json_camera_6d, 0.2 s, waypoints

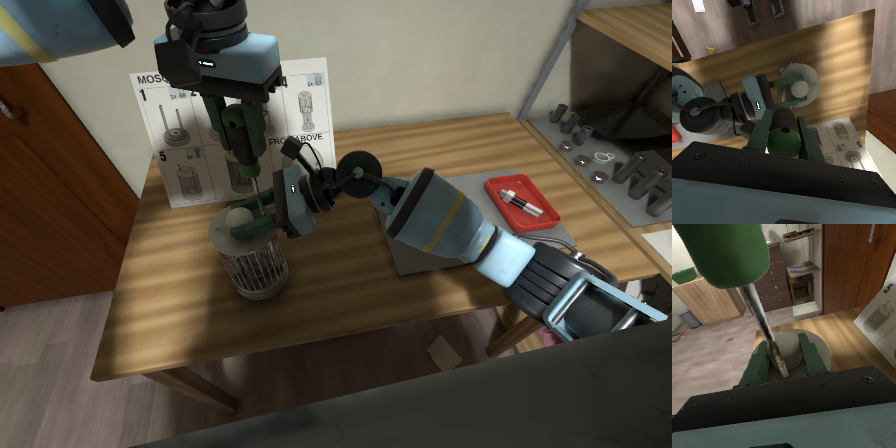R -158 -6 502, -94 33 14, -18 -77 61, 40. L -118 -105 390, -1 63 78, -96 -22 17, 32. Base. Head -12 52. Camera 1338, 0 -61 -79
{"right": {"position": [-0.158, -0.006, 0.502], "rotation": [-0.304, -0.549, -0.778, -0.179, -0.770, 0.613], "gripper": 0.040}, "left": {"position": [-0.118, -0.105, 0.390], "rotation": [-0.276, 0.747, -0.605, -0.961, -0.221, 0.165], "gripper": 0.032}, "base": [0.000, 0.000, 0.000], "head": [-0.209, 0.909]}

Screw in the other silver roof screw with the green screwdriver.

{"right": {"position": [-0.158, -0.006, 0.502], "rotation": [-0.307, -0.546, -0.779, -0.180, -0.771, 0.611], "gripper": 0.001}, "left": {"position": [-0.119, -0.107, 0.388], "rotation": [0.122, 0.777, -0.618, -0.993, 0.092, -0.080], "gripper": 0.000}, "base": [0.000, 0.000, 0.000], "head": [-0.208, 0.909]}
